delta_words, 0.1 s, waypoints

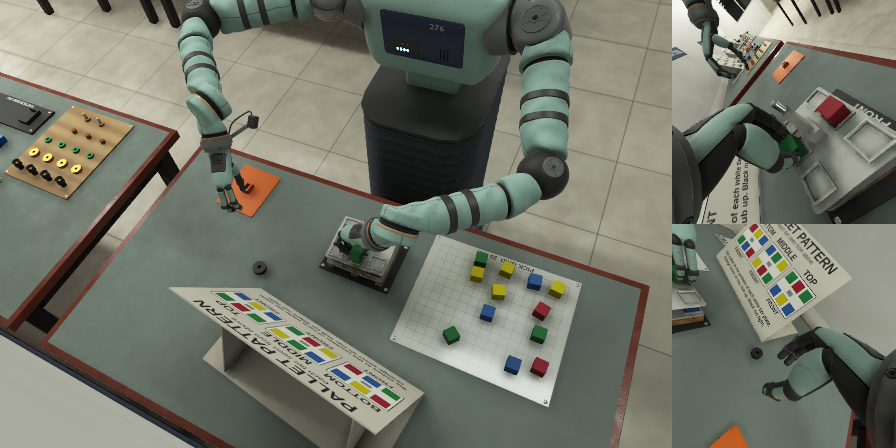R -304 859 663, 15 99 -2, -11 0 -99, 38, tips 12 13 105, 18 64 105, 3 64 105. L -54 927 550, -3 100 1, 90 3 -43, 19, tips 13 -24 104, 17 -56 105, 4 -56 105. Base. Camera 1008, -9 83 56, 99 11 0

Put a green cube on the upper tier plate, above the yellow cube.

R right 0 tipaway 0 open 1t500500500i501500500 L down 6 tipaway 0 close 15t503478492i500516494m500507498 B500501500
